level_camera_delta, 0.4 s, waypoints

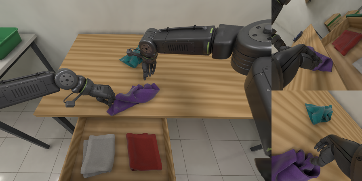R 47 448 437, -4 92 -38, 14 38 91, 30, tips 13 18 104, 18 61 105, 4 61 105, -11 61 102, -23 62 92. L -114 471 289, 15 99 1, -99 15 -7, 0, tips 12 -43 101, 21 -40 105, 3 -39 104, -10 -42 102, -23 -44 92. Base. Head 0 52. Camera 1323, 0 79 61, 100 0 0

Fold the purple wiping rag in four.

R568499490515559496501t500499500i500500500m500500500r500500500 L500500500t496504501i502498501m500499501r500500500l500500500 B500500500 E500500
